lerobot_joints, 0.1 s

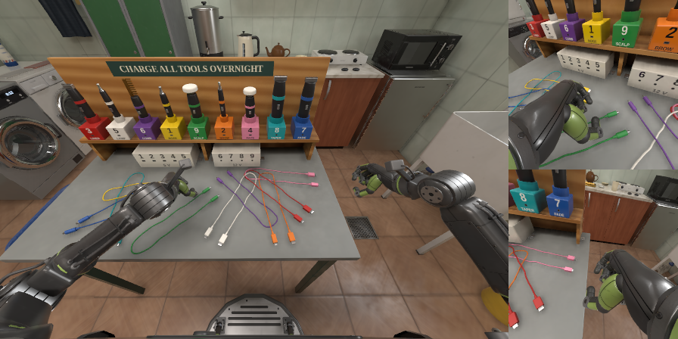R joints -1 57 8 121 57 -64 48, 456 -327 113, 17 43 -89, 96 -27 5, 17, tips 17 25 106, 17 69 107, 6 44 74, -10 40 66, -21 39 59. L joints 23 47 -35 131 13 -89 103, 470 222 83, 38 -34 -86, -70 -71 -3, 16, tips 17 -25 107, 17 -69 108, 6 -43 74, -10 -40 66, -21 -39 60. Torso joints 385. Base. Head 0 46. Camera 101 -1 555, 70 0 -72, 0 -100 0
{"right_j1.pos": -0.6, "right_j2.pos": 57.5, "right_j3.pos": 8.0, "right_j4.pos": 120.6, "right_j5.pos": 57.0, "right_j6.pos": -64.4, "right_j7.pos": 47.6, "right_grip.pos": 17, "right_thumb_x.pos": 17.2, "right_thumb_y.pos": 24.6, "right_thumb_z.pos": 106.4, "right_index_x.pos": 17.4, "right_index_y.pos": 68.8, "right_index_z.pos": 107.4, "right_middle_x.pos": 6.2, "right_middle_y.pos": 43.7, "right_middle_z.pos": 74.3, "right_ring_x.pos": -10.0, "right_ring_y.pos": 40.3, "right_ring_z.pos": 66.1, "right_little_x.pos": -20.9, "right_little_y.pos": 39.1, "right_little_z.pos": 59.4, "left_j1.pos": 23.2, "left_j2.pos": 47.1, "left_j3.pos": -34.5, "left_j4.pos": 130.9, "left_j5.pos": 12.8, "left_j6.pos": -89.1, "left_j7.pos": 103.0, "left_grip.pos": 17, "left_thumb_x.pos": 16.6, "left_thumb_y.pos": -25.0, "left_thumb_z.pos": 106.7, "left_index_x.pos": 17.1, "left_index_y.pos": -69.1, "left_index_z.pos": 107.7, "left_middle_x.pos": 6.1, "left_middle_y.pos": -43.2, "left_middle_z.pos": 74.2, "left_ring_x.pos": -10.0, "left_ring_y.pos": -39.9, "left_ring_z.pos": 66.3, "left_little_x.pos": -21.0, "left_little_y.pos": -38.6, "left_little_z.pos": 59.6, "t1.pos": 384.9, "forward.pos": 0.0, "left.pos": 0.0, "turn_left.pos": 0.0, "pan.pos": 0.0, "tilt.pos": 45.9}

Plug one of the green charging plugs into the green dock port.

{"right_j1.pos": -0.6, "right_j2.pos": 57.5, "right_j3.pos": 8.0, "right_j4.pos": 120.7, "right_j5.pos": 57.0, "right_j6.pos": -64.4, "right_j7.pos": 47.6, "right_grip.pos": 17, "right_thumb_x.pos": 17.1, "right_thumb_y.pos": 24.9, "right_thumb_z.pos": 105.9, "right_index_x.pos": 17.6, "right_index_y.pos": 69.3, "right_index_z.pos": 107.4, "right_middle_x.pos": 6.2, "right_middle_y.pos": 43.7, "right_middle_z.pos": 74.7, "right_ring_x.pos": -10.0, "right_ring_y.pos": 40.5, "right_ring_z.pos": 65.8, "right_little_x.pos": -20.5, "right_little_y.pos": 39.1, "right_little_z.pos": 59.5, "left_j1.pos": 22.4, "left_j2.pos": 44.1, "left_j3.pos": -36.7, "left_j4.pos": 125.6, "left_j5.pos": 9.0, "left_j6.pos": -85.2, "left_j7.pos": 103.0, "left_grip.pos": 17, "left_thumb_x.pos": 16.5, "left_thumb_y.pos": -24.4, "left_thumb_z.pos": 106.3, "left_index_x.pos": 16.5, "left_index_y.pos": -69.0, "left_index_z.pos": 107.9, "left_middle_x.pos": 6.0, "left_middle_y.pos": -43.3, "left_middle_z.pos": 73.7, "left_ring_x.pos": -9.9, "left_ring_y.pos": -40.2, "left_ring_z.pos": 66.8, "left_little_x.pos": -20.6, "left_little_y.pos": -38.6, "left_little_z.pos": 59.7, "t1.pos": 384.9, "forward.pos": 0.0, "left.pos": -0.1, "turn_left.pos": 0.0, "pan.pos": -0.1, "tilt.pos": 45.8}
